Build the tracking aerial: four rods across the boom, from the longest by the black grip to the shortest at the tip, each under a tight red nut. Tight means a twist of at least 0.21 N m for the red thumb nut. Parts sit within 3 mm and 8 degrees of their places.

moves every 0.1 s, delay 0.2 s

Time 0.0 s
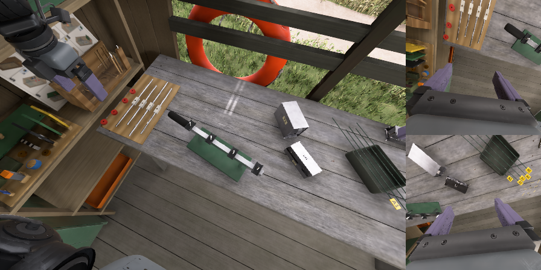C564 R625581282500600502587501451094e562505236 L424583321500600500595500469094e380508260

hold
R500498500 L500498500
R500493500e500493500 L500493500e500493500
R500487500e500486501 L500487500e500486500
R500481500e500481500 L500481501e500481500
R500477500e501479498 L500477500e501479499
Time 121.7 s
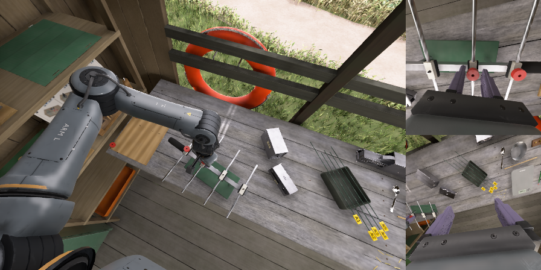C564 R660581267500600502587501451094e591512226 L503672300500600500424500565028e438576316

hold
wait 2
L500499501500523500500
L500499501500546500500
L500499501500554500500e502488501
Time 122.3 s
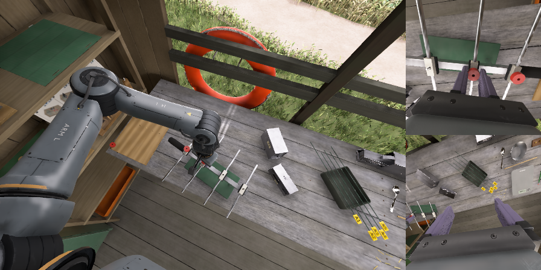C564 R660581267500600502587501451094e591512226 L503672300500600500433500574027e438576316

L500499501500555500500
L500499501500555500500
Re500500501 L500499501500555500500e505487500
L500499501500554500500
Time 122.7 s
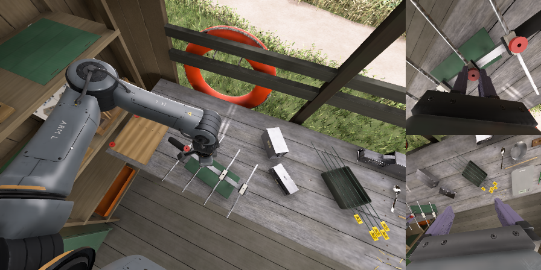C564 R660580267500600502587501451094e592512226 L503671300500600500510500599027e439571316

L500499501500555500500
L500499501500555500500e507486499
L499499501500555500500
L499499501501555500500
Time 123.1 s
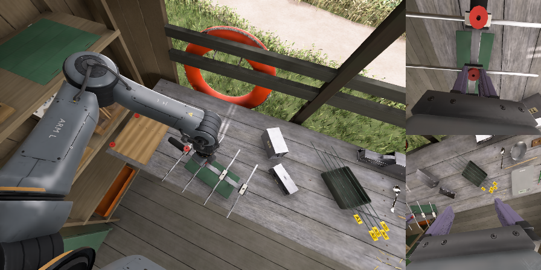C564 R660581267500600502587501451094e592512226 L503672300500600500580500559027e442566316

L499499501501555500500e507487498
L499499501500554500500
L499499501500555500500e509485497
L499499501500555500500e506491498
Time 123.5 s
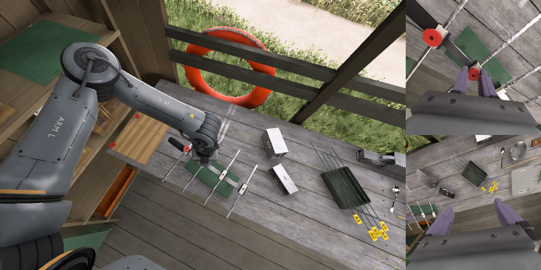C564 R660581267500600502587501451094e592512226 L503672300500600500598500480027e444560315

L499499501500555500500e500498500
L499499501501555500500
L499499501501555500500e499499500
L499499501500554500500
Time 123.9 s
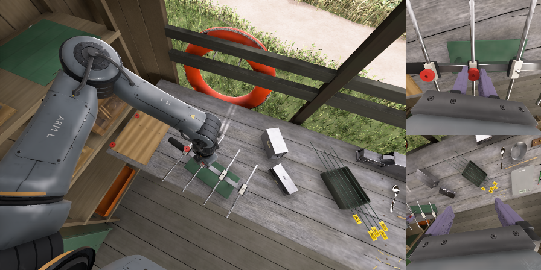C564 R660581267500600502587501451094e591512227 L503672300500600500550500414027e446558314

L499499501500554501500e500501500
L499499501500555501500
L499499501500555500500e497501501
L499499501500555500500
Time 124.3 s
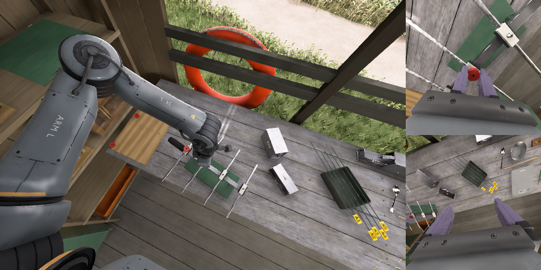C564 R660581267500600502587501451094e592512226 L503672300500600500480500402027e446557314

L499499501500555500500e499499500
L499499501501555500500e499500500
L499499501501555500500
L499499501500555500500
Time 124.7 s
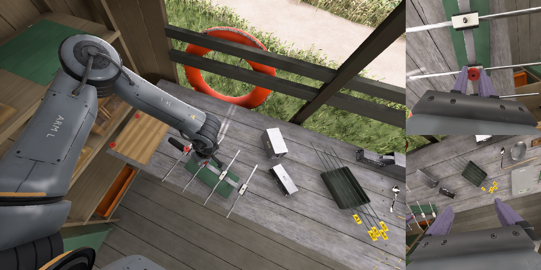C564 R660581267500600502587501451094e592512226 L503672300500600500409500459027e446558314

L499499502500551501510e512482495
L499499502500531501509
L499499502501506500500
L499499501501478500500
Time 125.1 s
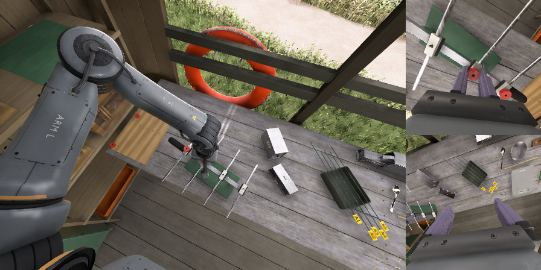C564 R660581267500600502587501451094e592512227 L503672300500600499403500526028e450552313

L500500499500456500500
L500500499500447500500
L500500500500445500500e492512503
L500500500500445500500
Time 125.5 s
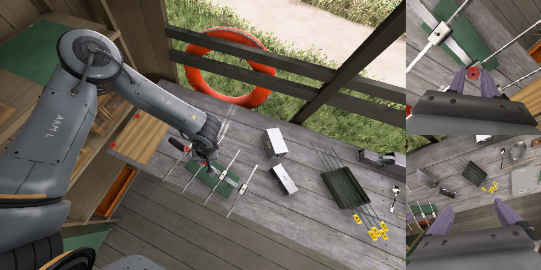C564 R660581267500600502587501451094e592512226 L503672300500600500402500482036e448555314

L500500500500445500500
L500500500500445500500
L500501500500446500500e493512502
L500501500500446499500
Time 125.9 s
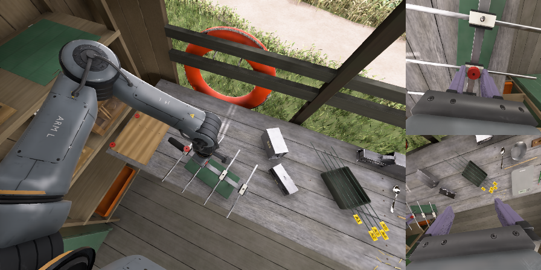C564 R660581267500600502587501451094e592512226 L503671300500600500457500410036e443562315

L501500500500445500500
L500500499500445500500e496510501
L500500499501446500500
L500500500500446500500
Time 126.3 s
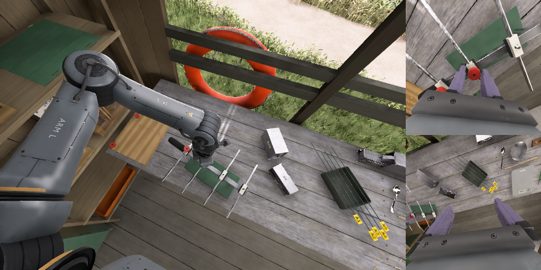C564 R660581267500600502587501451094e592512226 L503672300500600500529500404036e441566316

L500501500500445500500
L500500500500445500500
L500500500500446500500e497508500
L500500500500445500500
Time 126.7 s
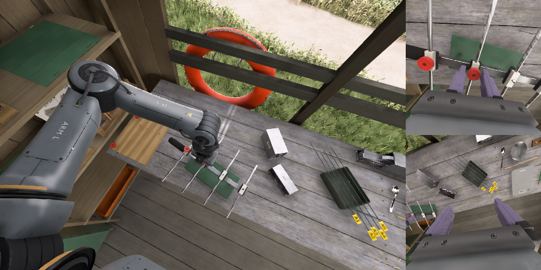C564 R660582267500600502587501451094e591512227 L503673300500600500594500466036e438574316

L500499500500445500500e502498500
L501500500500445500500
L501500500500446500500e500501500
L500500499500446500500e502498500
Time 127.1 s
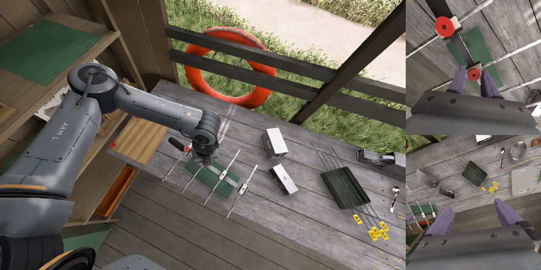C564 R660581267500600502587501451094e592512226 L503672300500600500588500548036e438574316

L500500500500445500500
L500500500500445500500e501499500
L499500500500445500480e502496500
L500499500500446500500
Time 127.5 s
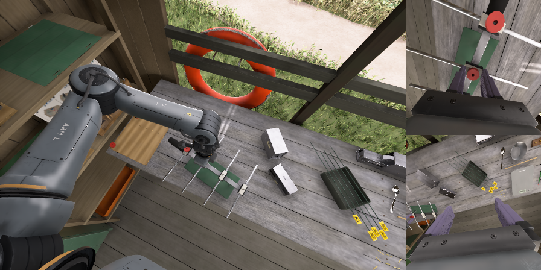C564 R660581267500600502587501451094e592512226 L503672300500600500534500594036e438575316

L500500500500449500500e498504500
L500501500500468500500
Le501498500
hold
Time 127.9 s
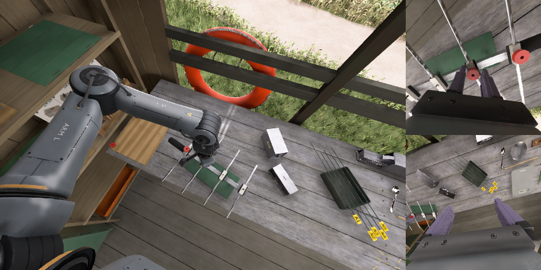C564 R660581267500600502587501451094e592512227 L503672300500600500457500590027e438575316

L500500501500500500500
hold
hold
L500500501500522500500
L500500501500543500500e502489501
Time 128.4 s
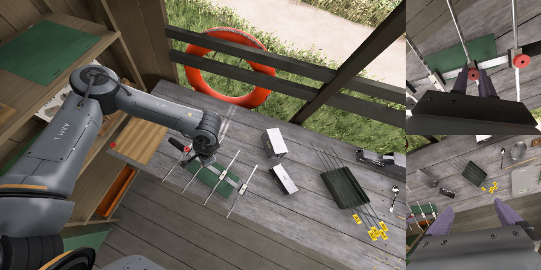C564 R660581267500600502587501451094e592512227 L503672300500600500456500590027e438575316

Re500499497 L500500501500550500500
L500500501500551500500
L500500501500552500500
L500500501500551500500
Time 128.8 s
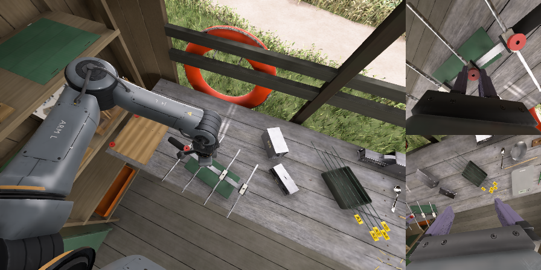C564 R660581267500600502587501451094e591511226 L503672300500600500514500599027e440569316

L500500501500551500500
L500500501500551500500e506489499
L500500501500552500500
L499499501500552500500
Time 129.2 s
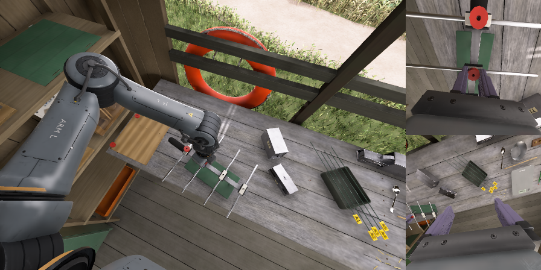C564 R660581267500600502587501451094e591512226 L503672300500600500579500561027e442566316

L499499501501551500500e507487498
L499499501501551500500
L499499501500551500500e509485497
L499499501500552500500
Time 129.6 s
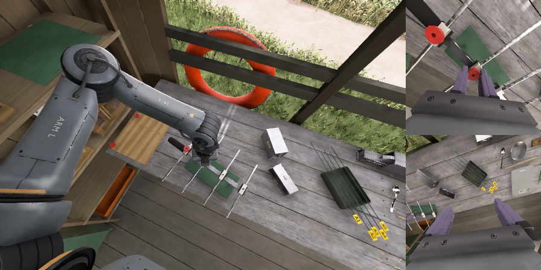C564 R660581267500600502587501451094e591512226 L503672300500600500599500488027e444560315

L499499500500552500500e500498500
L498499500500552500500
L499500501500552500500e497502501
L499500501501552500500
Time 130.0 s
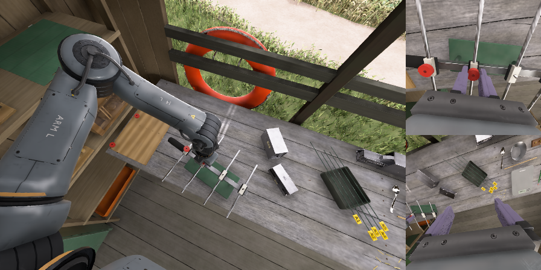C564 R660581267500600502587501451094e591512226 L503672300500600500570500428026e446558314

L498500501501551500500e499500500
L498500501500551501500e500500500
L499500501500552501500e501498500
L500500501501549500500e500501500
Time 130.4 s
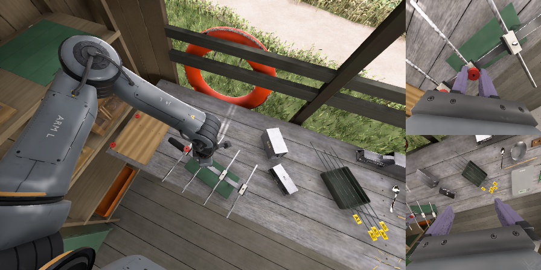C564 R660581267500600502587501451094e591512226 L503672300501600500490500400028e446558315

L500500501501530500500
L500499501500511500500
hold
L500499500
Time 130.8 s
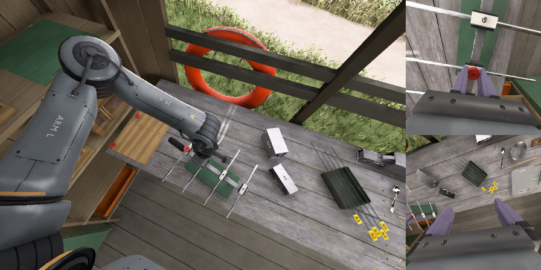C564 R660581267500600502587501451094e591512226 L503672300500600500439500421027e446558315

L500499500500504500500
L500499500500520500500
L500499500500539500500e500500500
L500500500500547500500
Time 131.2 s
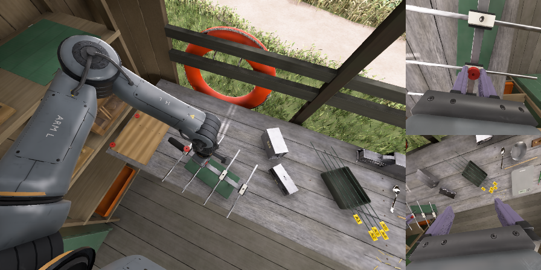C564 R660581267500600502587501451094e591512226 L503672300500600500434500425027e446557314

L500500500500545500500e503496499
L500500499500528500500
L499500499500510500500
L499500500
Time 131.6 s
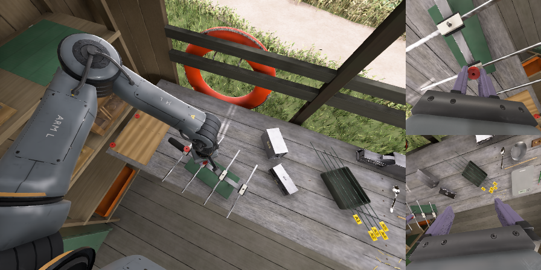C564 R660581267500600502587501451094e591512226 L503672300500600500404500474027e447557314

hold
L499500500500501500513
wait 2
L499500500500500501500
hold
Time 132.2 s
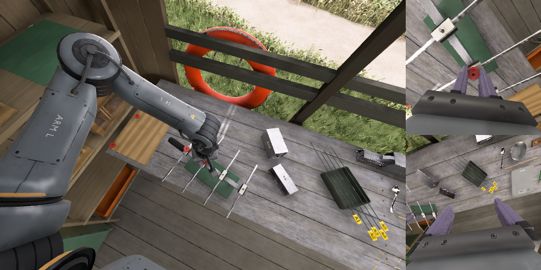C564 R660581267500600502587501451094e591512226 L503672300501600500402501482027e446557314

hold
L500498500
L500488501
L497479503501498499500
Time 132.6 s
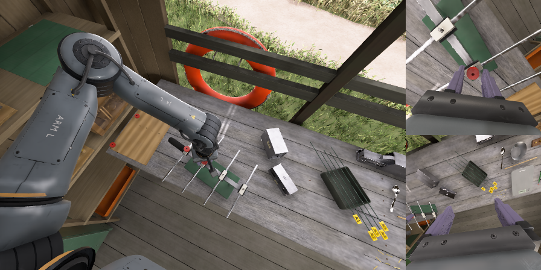C564 R660581267500600502587501451094e591512226 L503672300500600500402500482040e447556314

L484481515504492496500
L469489527506485494500
L461495533507480493500e443504500
L459498535508477493500e439513497
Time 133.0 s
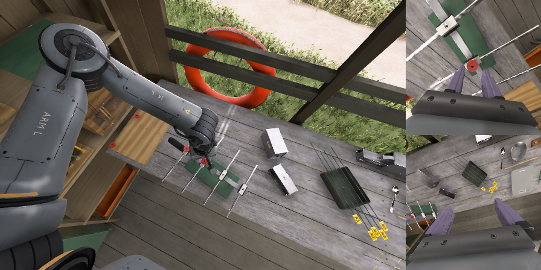C564 R660581267500600502587501451094e591512226 L498665304504600504404505474040e434552314

L458500535508474493500e438519493
L458500536508472493500e443520489
L457500536507470493500
L457500536506468493500
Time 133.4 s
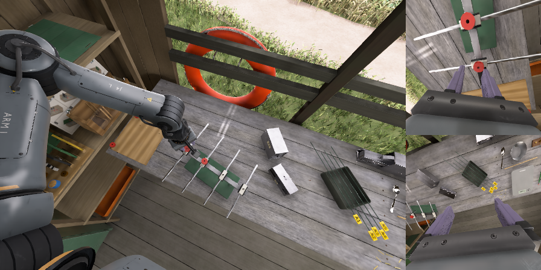C564 R660581267500600502587501451094e591512226 L480664320510598518421519442040e407559311

L457500536505467492500
L458500535503466492500e462515480
L456499534502465492500
L456500534501465492500
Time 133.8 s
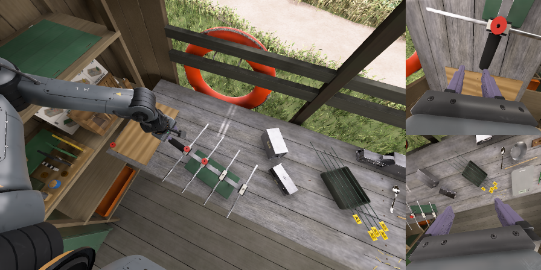C564 R660581267500600502587501451094e591512226 L461664336509595531460532414040e389564303

L456500534500466492500
L457500533499466492500
L457502533497466493500
L457504532496467493500
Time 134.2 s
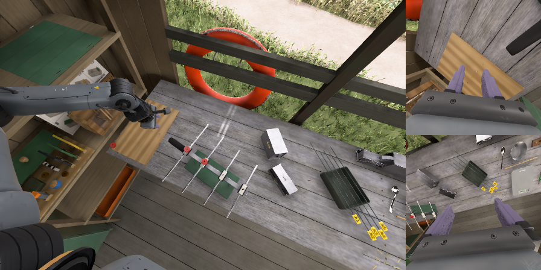C564 R660582267500600502587501451094e591512227 L441665351502594534514534407040e379567297

L457507531495468494500
L457510531493469495500e510502509
L460517529492472496500e519504516
L464523527492474497500
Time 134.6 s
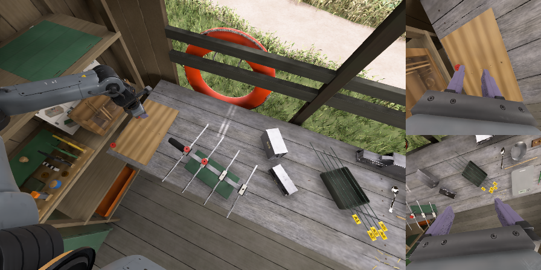C564 R660582267500600502587501451094e591512227 L422667365496596526561523424040e381569298

L472534519491477497500
L481541513491480498500
L489538506492485499500
L496530501494490500500
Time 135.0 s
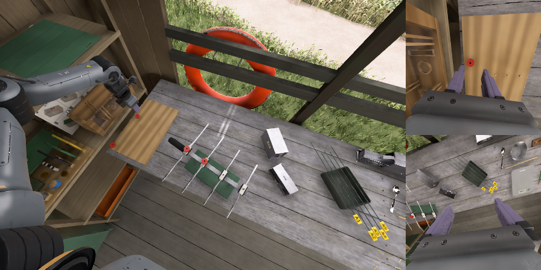C564 R660581267500600502587501451094e591512226 L409676374494599513584512447040e390573304

L498517500
L500506500
hold
L500500500500499500500
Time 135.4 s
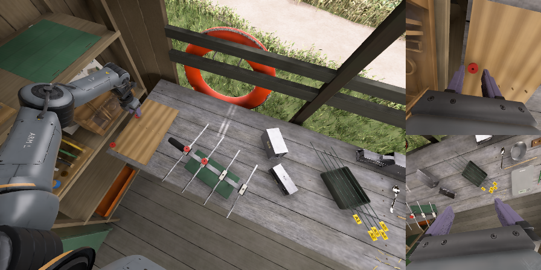C564 R660581267500600502587501451094e591512226 L406689376494600502592506461040e404583309

hold
L500500500
hold
hold
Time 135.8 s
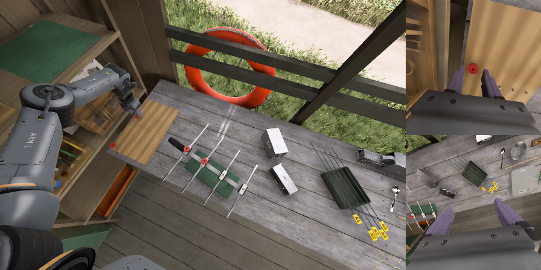C564 R660581267500600502587501451094e591512226 L406690376494600503592507462040e404583309

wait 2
L499509500
L498518500
L499518499
L500513499
L499507500
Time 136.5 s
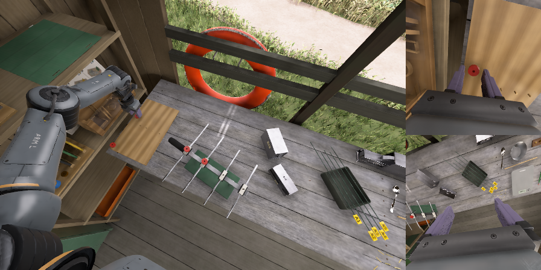C564 R660581267500600502587501451094e591512226 L405694376494600502592507462040e407587310

hold
hold
L500500500500500500460
hold
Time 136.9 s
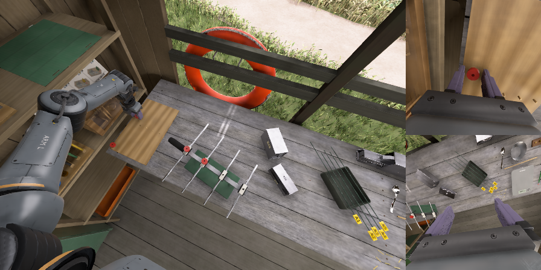C564 R660581267500600502587501451094e591512226 L405697376494600503592507462040e408589310

hold
hold
hold
hold
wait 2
